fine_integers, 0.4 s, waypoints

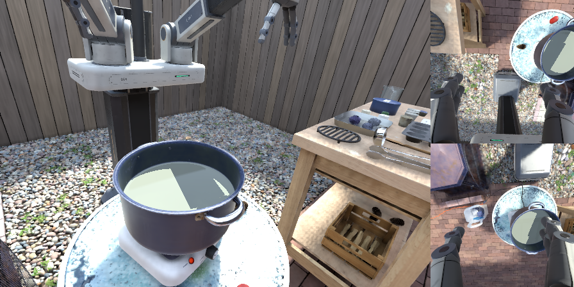R 503 -444 1224, 0 0 -100, 0 100 0, 126, tips 0 -75 146, 12 74 147, -12 74 147. L 648 113 1245, 0 0 -100, 0 -100 0, 126, tips 0 75 145, 12 -74 147, -12 -74 147. Camera 1059 -518 1239, -63 64 -44, 67 73 9
50260,-44429,122447,6,-31415,7,12610,0,-7487,14559,1152,7360,14675,-1151,7360,14675,64790,11259,124499,-31411,-5,13,12610,0,7516,14543,1151,-7410,14652,-1152,-7410,14652

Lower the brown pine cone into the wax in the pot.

50227,-43946,121796,6,-31415,7,12157,0,-6987,14559,1152,6861,14675,-1152,6861,14675,64986,10946,123365,-31397,548,-162,11088,0,6295,14548,1152,-6189,14657,-1152,-6189,14657
